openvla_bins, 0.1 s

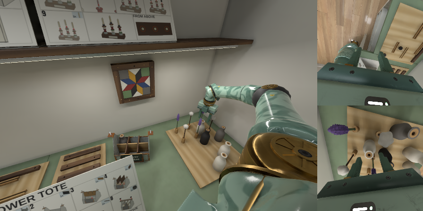R 311 88 769, 0 82 57, 73 39 -56, 50. L -626 392 137, 0 83 56, -42 -51 75, 50. Base. Head -42 34. Camera 1461, 0 -83 -56

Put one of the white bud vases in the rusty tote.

128 135 134 128 128 128 117 128 128 128 128 128 128 115 128 128 128 128 128
